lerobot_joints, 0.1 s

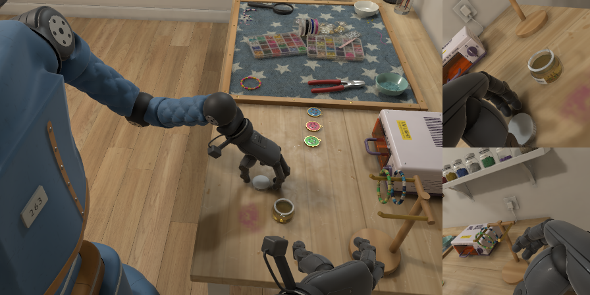R joints 63 36 -40 96 71 -54 57, 644 -98 219, -3 82 -57, 100 4 0, 72, tips 17 3 123, 28 91 125, 6 91 125, -13 40 67. L joints 31 23 -24 115 17 -89 26, 551 199 18, 0 0 -100, -100 9 0, 53, tips 17 -12 123, 27 -81 125, 6 -82 124, -13 -40 67. Torso joints 256. Camera 511 -411 742, -7 70 -71, 100 9 -1
{"right_j1.pos": 63.1, "right_j2.pos": 36.2, "right_j3.pos": -39.9, "right_j4.pos": 96.2, "right_j5.pos": 71.2, "right_j6.pos": -54.0, "right_j7.pos": 56.5, "right_grip.pos": 75, "right_thumb_x.pos": 16.9, "right_thumb_y.pos": 2.6, "right_thumb_z.pos": 123.4, "right_index_x.pos": 27.6, "right_index_y.pos": 90.7, "right_index_z.pos": 125.0, "right_middle_x.pos": 5.6, "right_middle_y.pos": 90.9, "right_middle_z.pos": 124.6, "right_ring_x.pos": -13.1, "right_ring_y.pos": 40.2, "right_ring_z.pos": 66.9, "left_j1.pos": 31.3, "left_j2.pos": 23.4, "left_j3.pos": -23.6, "left_j4.pos": 114.7, "left_j5.pos": 16.7, "left_j6.pos": -88.9, "left_j7.pos": 26.0, "left_grip.pos": 55, "left_thumb_x.pos": 16.7, "left_thumb_y.pos": -12.1, "left_thumb_z.pos": 123.4, "left_index_x.pos": 26.7, "left_index_y.pos": -81.1, "left_index_z.pos": 124.6, "left_middle_x.pos": 5.6, "left_middle_y.pos": -81.5, "left_middle_z.pos": 124.4, "left_ring_x.pos": -13.1, "left_ring_y.pos": -40.5, "left_ring_z.pos": 66.8, "t1.pos": 255.6}

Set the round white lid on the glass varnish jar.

{"right_j1.pos": 63.1, "right_j2.pos": 36.1, "right_j3.pos": -39.9, "right_j4.pos": 96.1, "right_j5.pos": 71.2, "right_j6.pos": -54.0, "right_j7.pos": 56.5, "right_grip.pos": 74, "right_thumb_x.pos": 17.0, "right_thumb_y.pos": 2.5, "right_thumb_z.pos": 124.1, "right_index_x.pos": 27.4, "right_index_y.pos": 90.3, "right_index_z.pos": 124.9, "right_middle_x.pos": 5.6, "right_middle_y.pos": 91.1, "right_middle_z.pos": 124.6, "right_ring_x.pos": -13.1, "right_ring_y.pos": 40.2, "right_ring_z.pos": 67.0, "left_j1.pos": 31.2, "left_j2.pos": 23.5, "left_j3.pos": -23.5, "left_j4.pos": 114.7, "left_j5.pos": 16.8, "left_j6.pos": -88.7, "left_j7.pos": 26.0, "left_grip.pos": 54, "left_thumb_x.pos": 16.6, "left_thumb_y.pos": -13.9, "left_thumb_z.pos": 123.4, "left_index_x.pos": 26.6, "left_index_y.pos": -79.8, "left_index_z.pos": 124.6, "left_middle_x.pos": 5.6, "left_middle_y.pos": -80.1, "left_middle_z.pos": 124.4, "left_ring_x.pos": -13.1, "left_ring_y.pos": -40.4, "left_ring_z.pos": 66.9, "t1.pos": 255.6}
